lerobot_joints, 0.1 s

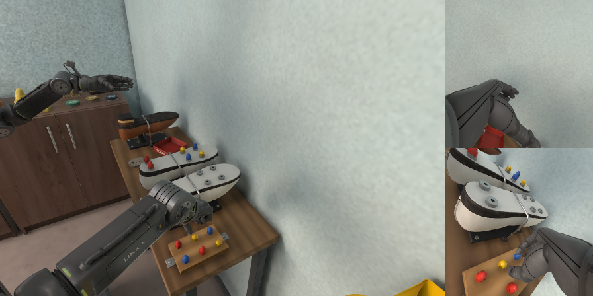R joints -3 61 -5 108 65 -55 -8, 459 -354 75, 0 0 -100, 90 43 0, 14, tips 13 21 104, 13 58 105, 5 36 62, -8 34 55, -18 33 50. L joints -4 38 4 134 38 -37 96, 496 202 301, 51 -85 -9, -86 -52 2, 81, tips 13 10 103, 18 -89 104, 3 -89 105, -11 -90 102, -24 -88 86. Torso joints 752. Base. Camera 238 -736 592, 53 66 -53, 79 -61 3
{"right_j1.pos": -2.9, "right_j2.pos": 60.5, "right_j3.pos": -5.3, "right_j4.pos": 108.4, "right_j5.pos": 64.5, "right_j6.pos": -55.1, "right_j7.pos": -8.3, "right_grip.pos": 17, "right_thumb_x.pos": 12.6, "right_thumb_y.pos": 20.7, "right_thumb_z.pos": 104.5, "right_index_x.pos": 13.2, "right_index_y.pos": 58.1, "right_index_z.pos": 105.3, "right_middle_x.pos": 5.4, "right_middle_y.pos": 36.4, "right_middle_z.pos": 62.3, "right_ring_x.pos": -8.2, "right_ring_y.pos": 33.7, "right_ring_z.pos": 55.5, "right_little_x.pos": -18.0, "right_little_y.pos": 32.9, "right_little_z.pos": 49.9, "left_j1.pos": -4.0, "left_j2.pos": 38.3, "left_j3.pos": 4.2, "left_j4.pos": 134.1, "left_j5.pos": 38.0, "left_j6.pos": -37.1, "left_j7.pos": 95.5, "left_grip.pos": 100, "left_thumb_x.pos": 12.6, "left_thumb_y.pos": 10.3, "left_thumb_z.pos": 103.3, "left_index_x.pos": 17.8, "left_index_y.pos": -89.0, "left_index_z.pos": 104.3, "left_middle_x.pos": 3.3, "left_middle_y.pos": -89.5, "left_middle_z.pos": 105.3, "left_ring_x.pos": -10.6, "left_ring_y.pos": -90.1, "left_ring_z.pos": 102.1, "left_little_x.pos": -23.6, "left_little_y.pos": -87.9, "left_little_z.pos": 85.7, "t1.pos": 752.2, "forward.pos": 0.0, "left.pos": 0.0, "turn_left.pos": 0.0}

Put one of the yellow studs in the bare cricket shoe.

{"right_j1.pos": -2.9, "right_j2.pos": 56.8, "right_j3.pos": -7.8, "right_j4.pos": 105.9, "right_j5.pos": 58.9, "right_j6.pos": -52.7, "right_j7.pos": -6.1, "right_grip.pos": 20, "right_thumb_x.pos": 13.1, "right_thumb_y.pos": 19.7, "right_thumb_z.pos": 104.1, "right_index_x.pos": 12.8, "right_index_y.pos": 59.7, "right_index_z.pos": 105.5, "right_middle_x.pos": 5.4, "right_middle_y.pos": 36.5, "right_middle_z.pos": 62.6, "right_ring_x.pos": -8.3, "right_ring_y.pos": 33.8, "right_ring_z.pos": 55.2, "right_little_x.pos": -17.8, "right_little_y.pos": 32.9, "right_little_z.pos": 50.4, "left_j1.pos": -4.0, "left_j2.pos": 38.3, "left_j3.pos": 4.2, "left_j4.pos": 134.1, "left_j5.pos": 38.0, "left_j6.pos": -37.1, "left_j7.pos": 95.5, "left_grip.pos": 100, "left_thumb_x.pos": 12.6, "left_thumb_y.pos": 10.3, "left_thumb_z.pos": 103.3, "left_index_x.pos": 17.8, "left_index_y.pos": -89.0, "left_index_z.pos": 104.3, "left_middle_x.pos": 3.3, "left_middle_y.pos": -89.5, "left_middle_z.pos": 105.3, "left_ring_x.pos": -10.6, "left_ring_y.pos": -90.1, "left_ring_z.pos": 102.1, "left_little_x.pos": -23.6, "left_little_y.pos": -87.9, "left_little_z.pos": 85.7, "t1.pos": 752.2, "forward.pos": -0.2, "left.pos": 0.1, "turn_left.pos": 0.0}
